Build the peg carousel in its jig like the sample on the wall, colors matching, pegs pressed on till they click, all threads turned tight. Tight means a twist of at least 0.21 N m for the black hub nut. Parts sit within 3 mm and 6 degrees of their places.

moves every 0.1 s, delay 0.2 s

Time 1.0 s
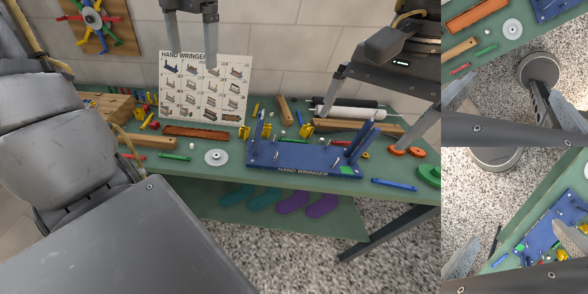C545 R560549311500600500433500574110e558475237 L485532347500600500568500426110e428471318 E548544

hold
R500498500 L500498500
R500493500e500493500 L500493500e500493500
R500487499e500486500 L500487500e499486501
R500481499e501480500 L500481499e499481501
R500476499e499479500 L500476499e501478498
R500473500e498478499 L500473499e503476496
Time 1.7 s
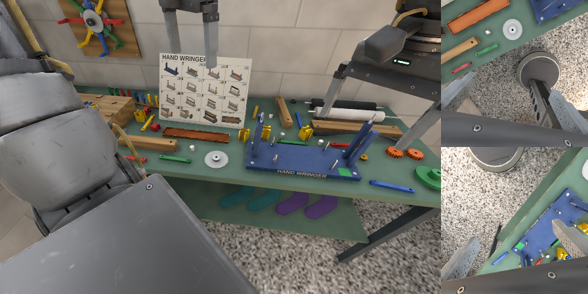C545 R560548311500600500433500574110e558475237 L485531347500600500568500426110e428471318 E548544

R500476500e498478499 L500475500e502477497
R500479500e500479500 L500478500e500479500
R500480500e501480500 L500480500e500480501
R500479500e500480500 L500480500e500480500
R500479500e500479500 L500479500e500479500
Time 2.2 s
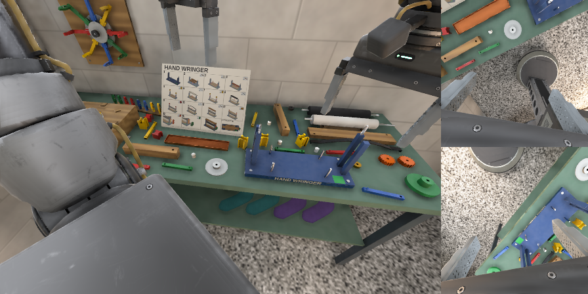C545 R560547311500600500433500574110e558476237 L485530347500600500568500426110e429471317 E548544

R500480499e500479500 L500480499e500479500
R500480499e501479500 L500480499e499480501
R500480500e500480500 L500480500e500480501
R500479500e500480500 L500479500e500479500
R500480500e500480500 L500480500e500480500
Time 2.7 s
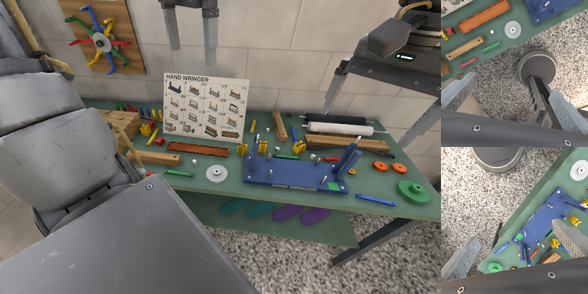C545 R560547311500600500433500574110e558475237 L485530347500600500568500426110e429470317 E548544

R500482500e501480500 L501481500e499481501
R501485500e502480501 L501485500e497482504
R501491500e502486501 L500491500e497488504
R500497500e501495500 Le498496502
hold
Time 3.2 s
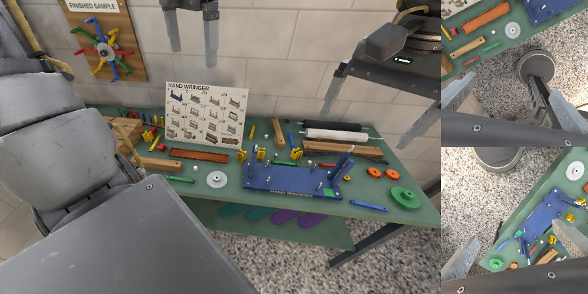C545 R560549311500600500433500574110e558475238 L485532347500600500568500426110e428471318 E548544

hold
hold
hold
L500499499 E495500
E475501
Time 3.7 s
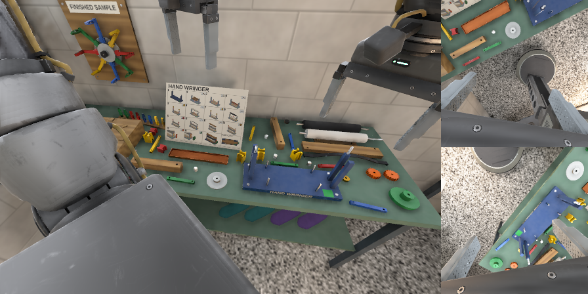C545 R560549311500600500433500574110e558475237 L485532347500600500568500426110e428471318 E548544

E443503
E409505
E384507
E373508
E378507
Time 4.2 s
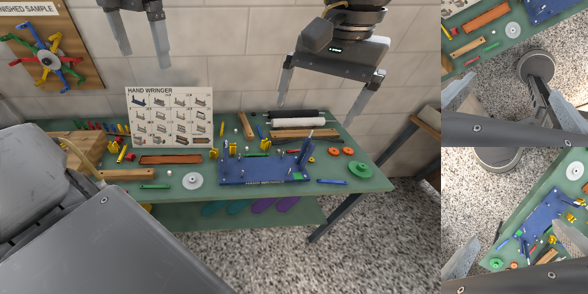C546 R537548324500600500416500554110e554475252 L455531340500600500584500446110e408471297 E533545

E401506
E435504
hold
hold
hold
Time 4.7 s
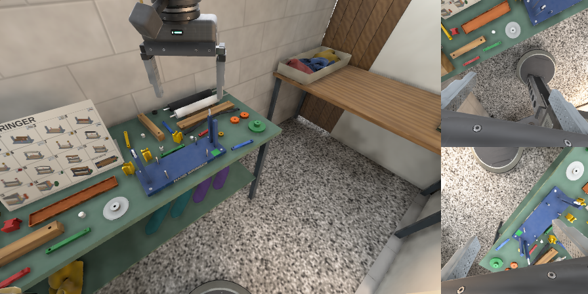C548 R481547329500600500400500501110e533474278 L403530300500600500600500499110e386470239 E501547

hold
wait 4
L498500499
L494501497501500499500
L489502496502499497500
L485503495503499496500e488508485
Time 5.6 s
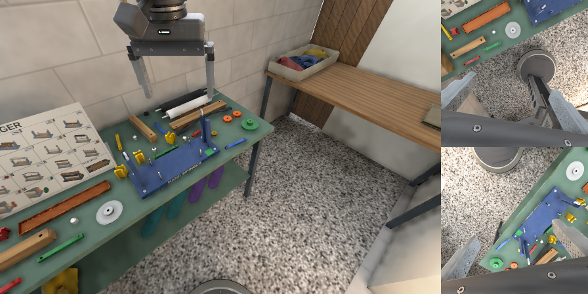C548 R479547329500600500400500500110e532474278 L401531298500600500600500500110e384471236 E500547

L482505493504499496500e487509481
L481507491504499495500e483512479
L480509491505500494500e480516478
L478512491505500493500e478520476
L477516491505501492500e476525476
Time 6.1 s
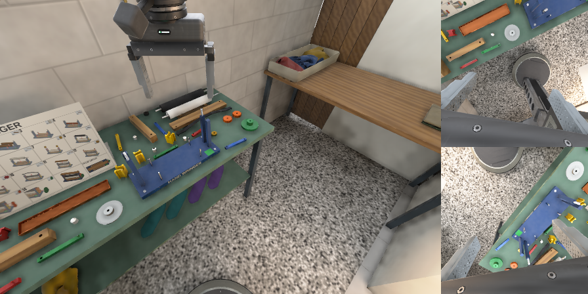C548 R479547329500600500400500500110e533474279 L394533295507600506600493502110e378475229 E500547

L478520491506501491500e475529476
L480525492507502490500e474534476
L484528493507504490500e473538478
L488531496507505490500e473541483
L492535501508505490500e473545487
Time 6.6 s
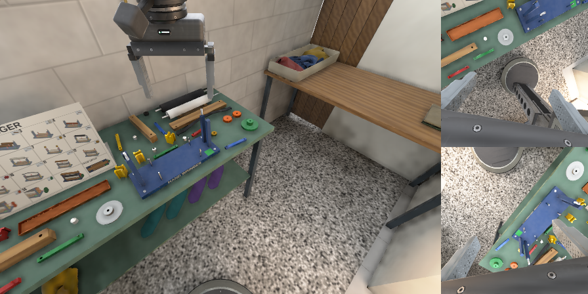C548 R479547329500600500400500500110e533474279 L381544290526595517597474497110e362494214 E500547

L495539506508506490500
L497541511508507491500
L499544517508507494500e475553510
L503547522507508497500e476555520
L507548527507509500500e480554529
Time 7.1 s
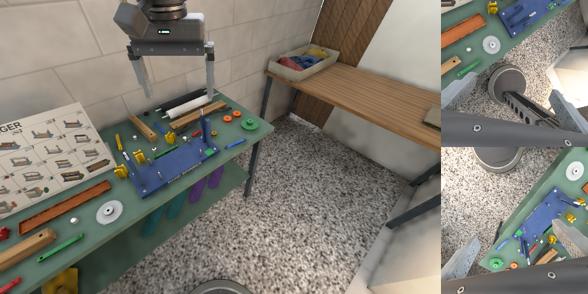C548 R479547329500600500400500500110e533474279 L378565293545585527589459481110e347521212 E500547

L511548531507512503500e485549538
L517544533507516507500e489543547
L525539533508521509500e494535553
L533532531509527509500
Re500500501 L538526528511533510500e503517556
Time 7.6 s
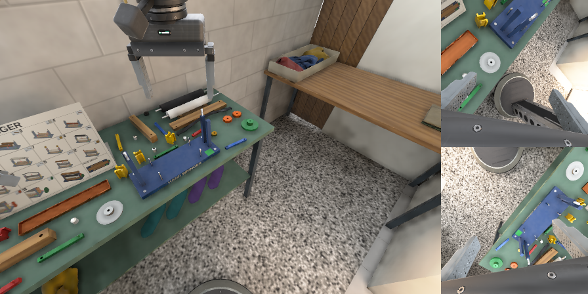C548 R479548329500600500400500500110e533474279 L384590309548583527583466455110e340546233 E500547

L541519523513538510500e507508554
Re500500500 L543512519514543509500e510498553
L541510513513544509500e513490549
L535506511513543510500e514485546
L530504508512542510500e517481543
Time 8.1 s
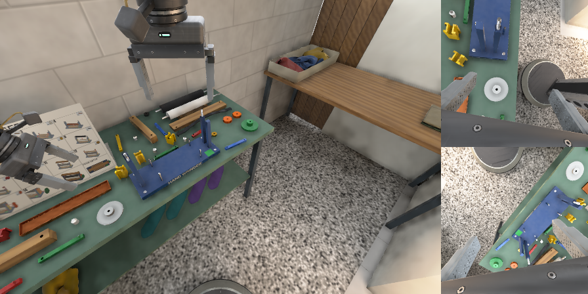C548 R479548329500600500400500500110e533474279 L402602321548587514544490411110e342551257 E500547

L523503507511539510500e517476536
L516501506511537511500e519471531
L510499504509535512500e519469527
L505497503508532511500e520470522
L501496504507530511500e520469518
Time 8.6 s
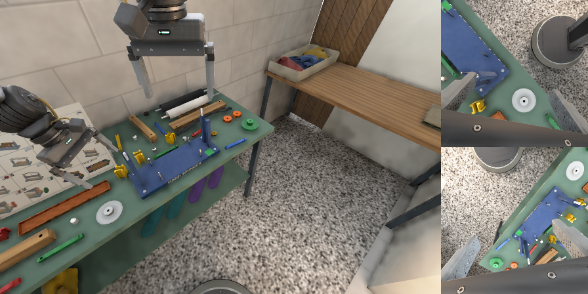C548 R479548329500600500400500500110e533474278 L417603326535594501469513406110e352539279 E500547

L497496504505527511500e519469514
L494495504504523511500e518471511
L492494503504520510500e516473507
L492493502503517509500e515476505
L492494502502514508500e512480503
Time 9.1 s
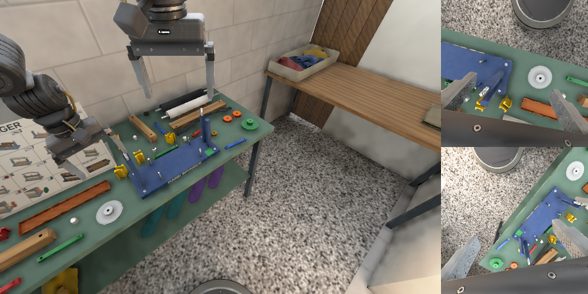C548 R479547329500600500400500500110e532474279 L416601328513599498421510440110e363520288 E500547

L493495502501511506500e510485502
L494495502501508505500e508488501
L496496501500505503500e505491500
L498498500500503502500
hold
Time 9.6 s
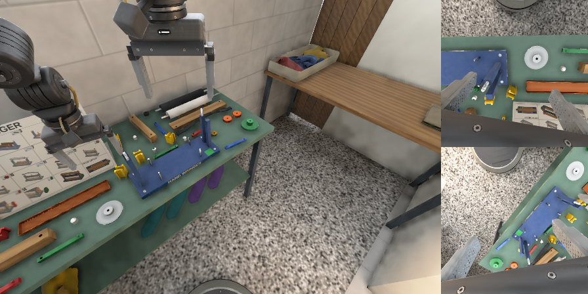C548 R479547329500600500400500500110e532474279 L412598329502600500409501458110e368512289 E500547

hold
hold
B506500506
B520500521
B536501537
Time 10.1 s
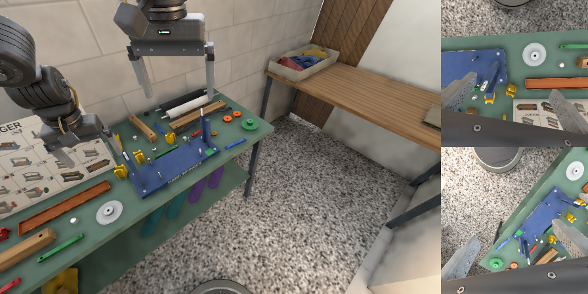C548 R479547329500600500400500500110e532474279 L412598329500600500408500460110e368511290 E500547

L498503505 B545502547
R496503508 B547502548
B540502540
B525501525
R503497491
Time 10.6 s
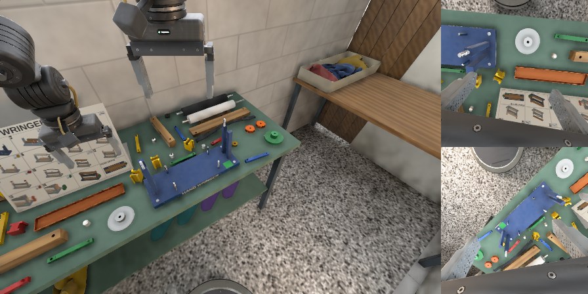C548 R479548329500600499400500500110e533474276 L412598328500600499408500460110e369511287 E500547

L504495491
hold
hold
hold
hold
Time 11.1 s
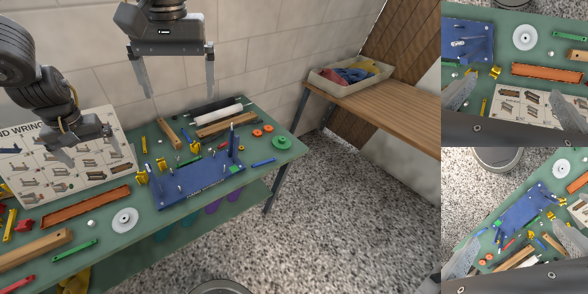C547 R479547329500600501400500500110e532474281 L412597330500600501408500460110e368511292 E500547

hold
hold
hold
hold
R504500504500506500460 L505500506500504500460
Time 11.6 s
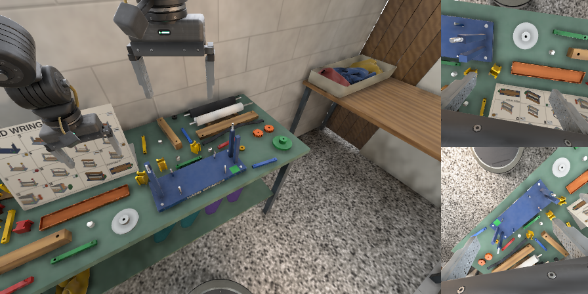C548 R479547329500600500400500500110e532474279 L412598329500600500408500460110e369511290 E500547

R507500509500514500460 L511500514500509500460
R516499513500527500460 L523499523500518500460
R525498515500538500460 L534499530500525500460
R531498517500547500460 L542506536500531500460
R533499520500551500460 L545515540500534500460
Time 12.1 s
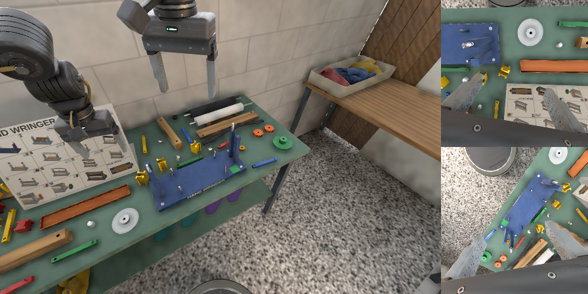C548 R486547333500600500407500536076e537474281 L421598338500600500401500484077e379510298 E500547

R531502521500552500463 L543528540500533500460e550510537
R529506521500551500500 L539539538501531500471
R529518520500551500500 L536544536501530500500
R530531520500552500500 L536544535501530500500e543537530
R532544520500552499500 L538545535501530499500e546541527
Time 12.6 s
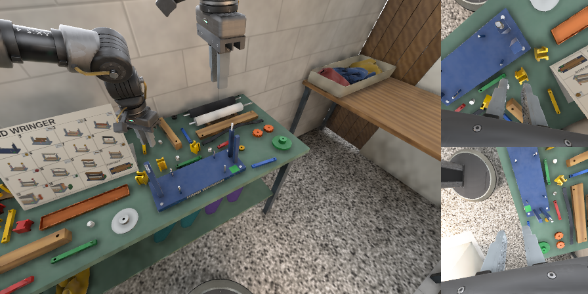C548 R502550344499600500476500597024e547478291 L443613358499600499409500542021e404517317 E500547

R532552521500552499500 L538546535501529500500e547543522
R531556520500552500500 L535546534501527500500e550547518
R531556520500552500500 L532543531501525500500e551546512
R531556520500552500500 L523533523501519500500e541539506
R530555519501551500500 L514520514501512500500e526528502
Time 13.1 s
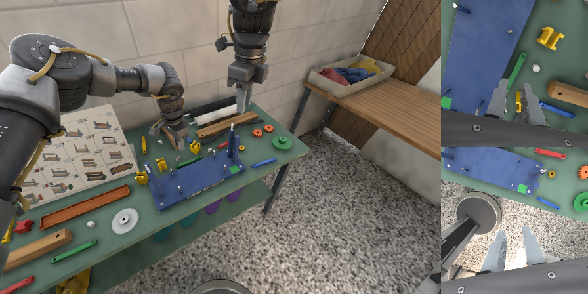C548 R519578355500600499567501574024e563496311 L462637376500600499442500582021e431541328 E500547

R530555519501552499500 L505510506501506500500
R530555519500553499500
R529555520500552500500
R530556520501552500500
R531556520501552500500
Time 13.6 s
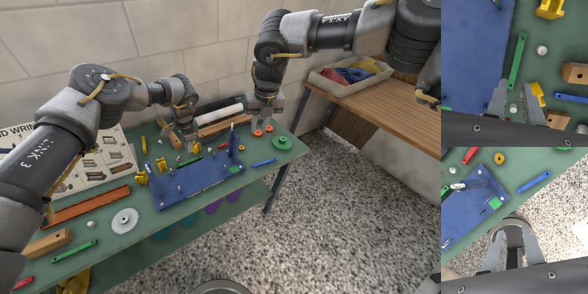C548 R535608366500600499599500488024e576520323 L466643380500600500452500588021e438548329 E500547

R531555520501551500500 L501500500
R528553518500548500500
R524548516500542500500
R517536512501530500500
R509521507501518499500
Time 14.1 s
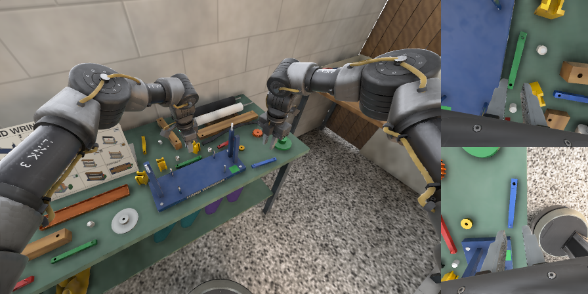C548 R551637376500600499551499414024e581546327 L466643380500600500452499588021e438548329 E500547

R504509503501509500500
hold
hold
hold
hold
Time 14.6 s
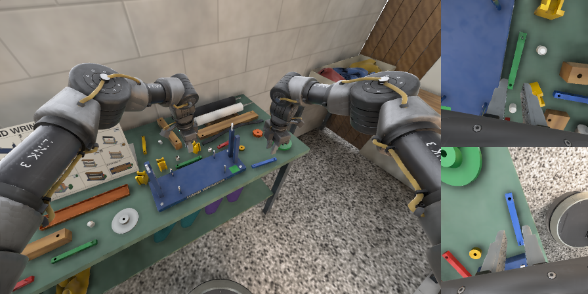C548 R553643378500600500536500407024e581551328 L466643380500600500452499588021e438548329 E500547

hold
R499499500
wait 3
R496507499 L496507498
R493516498 L493516496
R492526498 L493526496
R493531498 L494532497
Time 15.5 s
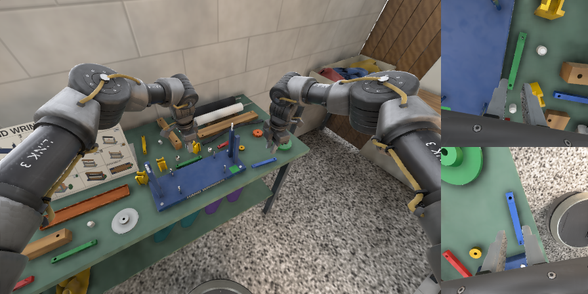C548 R552645378500600500536500407024e579553328 L464645379499600500452499588021e436550329 E500547

R496533498 L496533499
R499529500500500500500 L499529500e506526498
R501523500 L501523499e506524498
R500517500 L501517499
R500510499 L500510500
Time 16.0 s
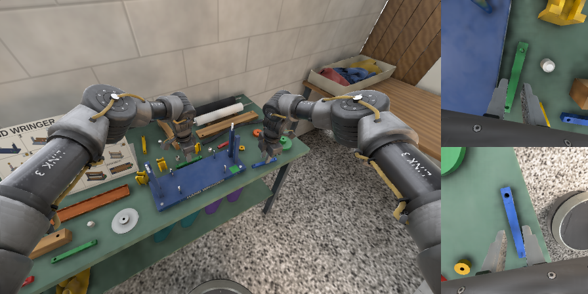C548 R550660377500600500536500407024e574564328 L463661378500600500452500588021e438563328 E500547

R500504500 L499505500
hold
hold
hold
R500500500
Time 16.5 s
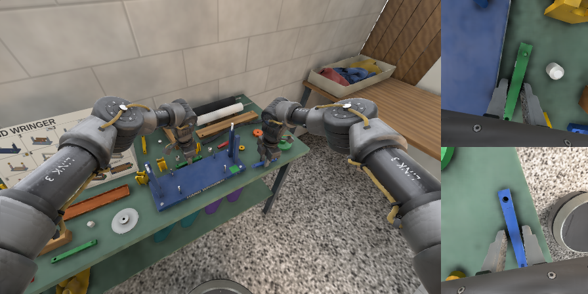C548 R550664377500600500536500407024e574566327 L463664378500600500452499588021e439565328 E500547

R500500500500500500476 L500500500500500500479
hold
hold
hold
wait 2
R500499499 L500498500
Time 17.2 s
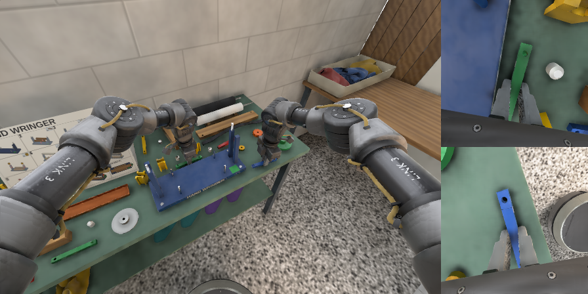C548 R550664377500600500536500407013e573566327 L463664378500600500452499588013e439565328 E500547

R500493499 L500493500
R500485500 L500486500
R499471499500499500500e508476502 L500473499
R496459497500497500500 L500461499
R487450491500492500500 L500453499
R478449484499487500500 L499451499
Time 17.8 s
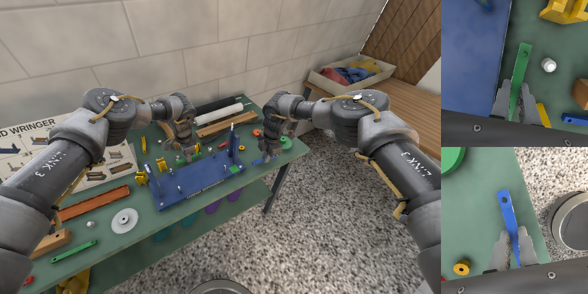C548 R549653376500600500538500407013e577557328 L463654378500600501452499588013e435557329 E500547

R469450479499481500500 L500449499
R464453476500477500500 L499451499
R466452478500478500500e490457496 L500454500
R473450481499482500500e486453494 L500459500
R483448488499489500500e489457492 L500471499
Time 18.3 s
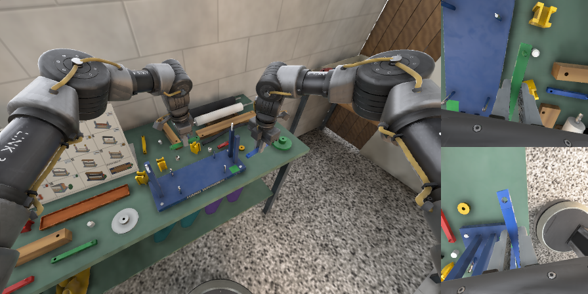C548 R534627366500600501566501425013e577537327 L463628378500600501452499588013e431539328 E500547

R492448494500495500500e493458489 L500483499
R498449498e493458487 L501493500
R500450500e493462486 L501498501
R500450501499500500500e491463484
R500455500e490467485
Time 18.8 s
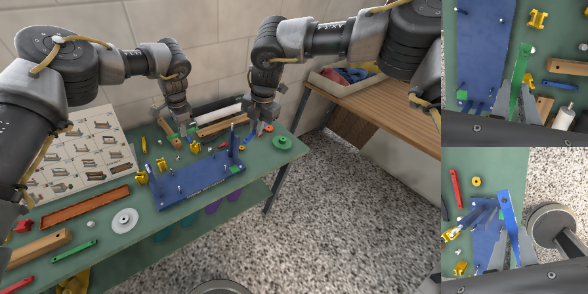C548 R529602363500600501574501433013e574518322 L463619378500600500452499588013e431533327 E500547

R499467499
R499480499
R501492500 L500500500
R501498501
hold
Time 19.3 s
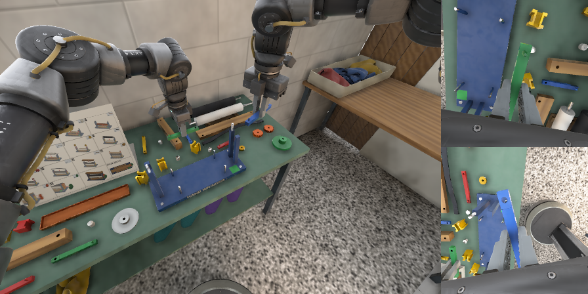C548 R529584363500600500574500433013e570503316 L463619378500600500452499588013e431533327 E500547

hold
hold
hold
hold
hold
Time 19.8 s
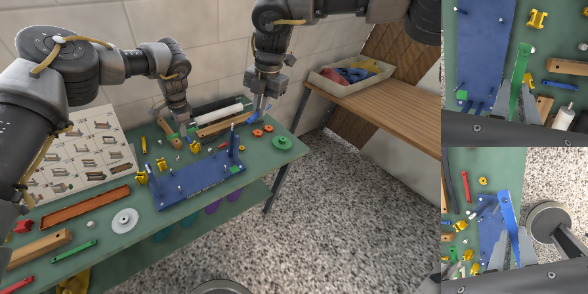C548 R529584363500600500574500433013e570503316 L463619378500600500452499588013e431533327 E500547

hold
R500500499 B500500502
B500500509
B499500519
B499500530
L497500499 B498500540
R497499500 B498500548
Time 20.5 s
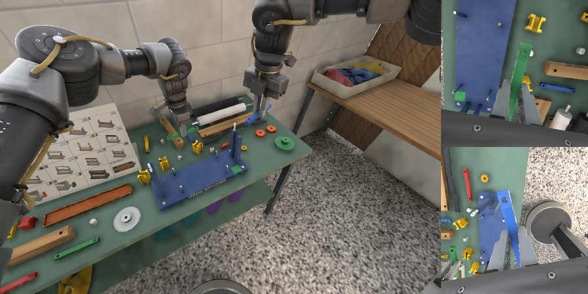C548 R529584363500600500574500433013e568504317 L462619378499600500452499588013e429533326 E500547

B497500556
R498500499 B497500563
R499500499 B496500569
L499500499 B496500575
L498500499 B496500578
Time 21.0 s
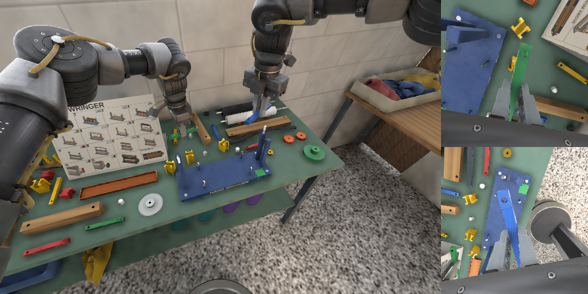C548 R529584363500600500574500433013e570504316 L462619378500600500452499588013e431533327 E500547

B495500581
R499499500 B495500581
R500499499 B495500582
B496500581
B496500578
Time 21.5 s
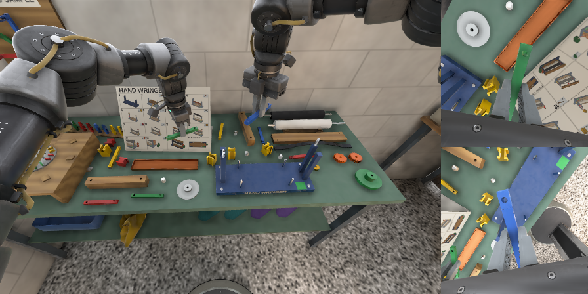C548 R529584363500600500574500433013e570504316 L462619378500600500452500588013e431533327 E500547

B496500573
B496500567
B496500562
B496500554
B497501546
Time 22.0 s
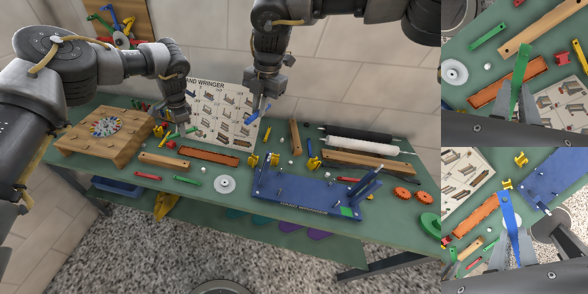C548 R529584363500600500574500433013e567504317 L462619378500600500452500588013e428533325 E500547

R502500500 L502499500 B498501537
R502500500 B498501526
B498501515
R503500499 L503499500 B500501507
B504501504
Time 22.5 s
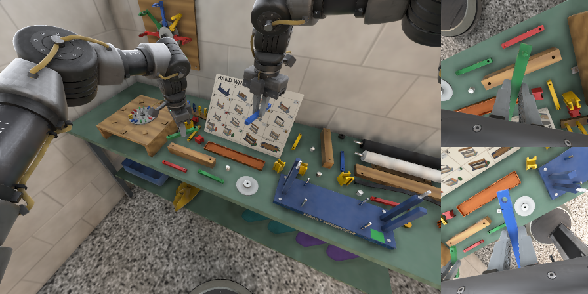C548 R529584363500600500574500433013e570504316 L463619378500600500452500588013e431533327 E500547

L501500500 B511501505
B520501508
B529501509
B536500511
B542500514
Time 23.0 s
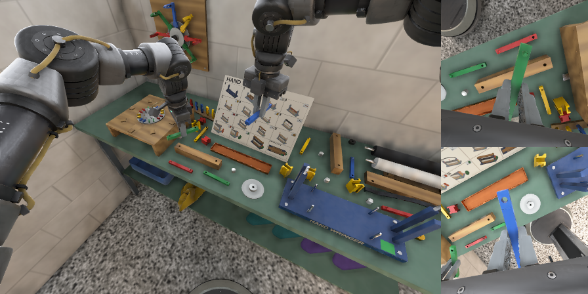C547 R529584363500600500574500433013e569504320 L462618378499600501452499588013e430533330 E500547

B549500520
B555501525
R498500502 L498501501 B558501528
B560501530
B563500531
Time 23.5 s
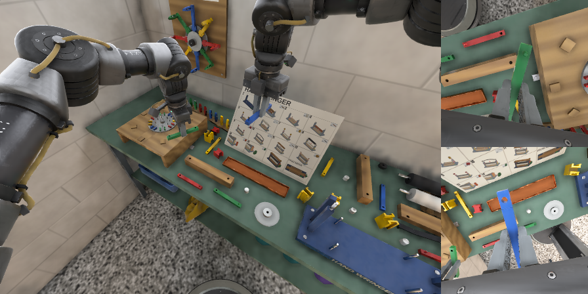C548 R529584363500600500574500433013e568504321 L462618378499600501452499588013e429533330 E500547

B564501533
B563501536
B562501536
L498500500 B559500534
B557501534
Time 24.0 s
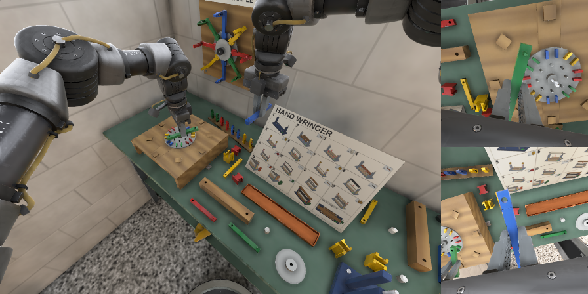C548 R529584363500600500574500433013e569504316 L462619378499600500452499588013e430533327 E500547

B552500532
B545500528
B539500525
B532500522
B524500516
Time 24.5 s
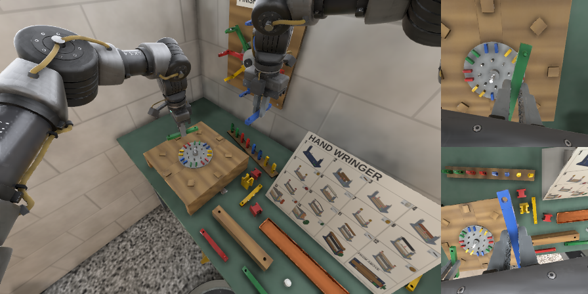C548 R529584363500600499574500433013e569503317 L462619378500600500452500588013e430533327 E500547

L501499498 B516500511
R501499497 B508499506
hold
hold
hold
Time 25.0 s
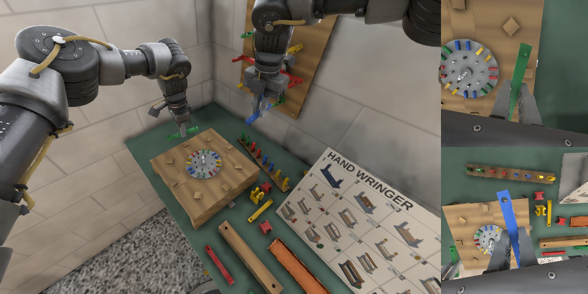C548 R529584363500600499574500433013e570504315 L463619378500600500452500588013e431533326 E500547

hold
hold
R500500501
hold
hold
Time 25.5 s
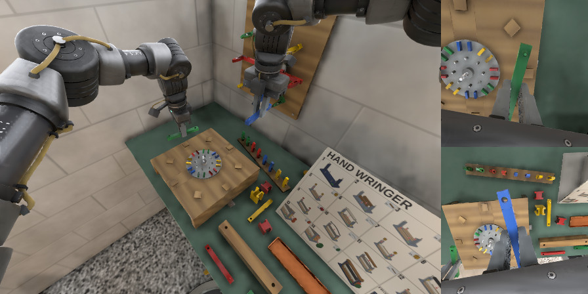C548 R529584363500600500574500433013e570504316 L463619378500600500452499588013e431533327 E500547

hold
hold
R498499501500494500500 L499497501 B500500500
R495498502500487500500 L496494502500499500500
R491498503500475500500 L487494505500495500500
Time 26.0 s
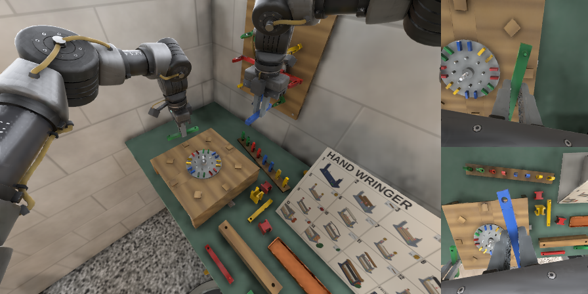C548 R529584363500600500574500433013e570504316 L463619378500600500452499588013e431533327 E500547

R487498503500464500500 L477498509500491499500
R484498505500457500500 L467502513500488499500
R482499507500452500500 L462504515500487500500
R482500507501451500500 L470504513500490500500
R483500506501450500500 L482503508500494500500
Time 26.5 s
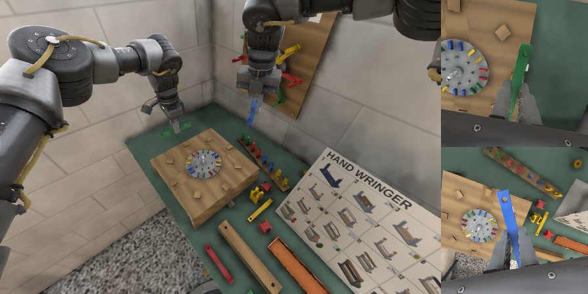C548 R523583365500600499599500487013e560501315 L452618383500600500440500580013e427534327 E500547

R484500506500450500500e479504500 L494501503500497501500
R484500505500450500500e480508502
R483500506500450500500e480509502
R482501506500450500500e479508500
R481508506500450500500e481511502 L499500500
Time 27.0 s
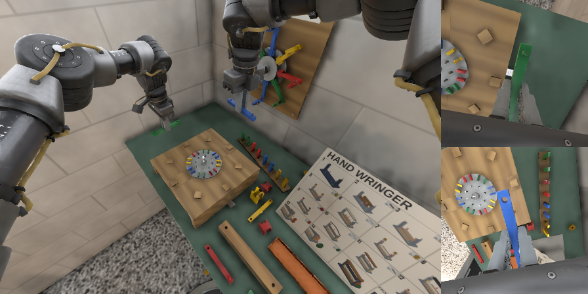C548 R515583368500600500576500565013e550502314 L445619386500600500434500575013e427536328 E500547

R482518506500450500500e482517505
R484531507500450500500e485525509
R484544506500450500500e486535513
R484551506500455501500e488538513
R486554505500461500500
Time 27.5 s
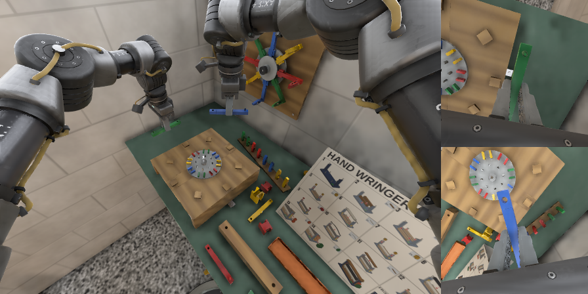C548 R505593372501600500484500599013e539514318 L445619386500600500434500575013e427536328 E500547

R491554503501473500500
R495552501501484500500e496536509
R498551500
R500546500500498501500
R501534501
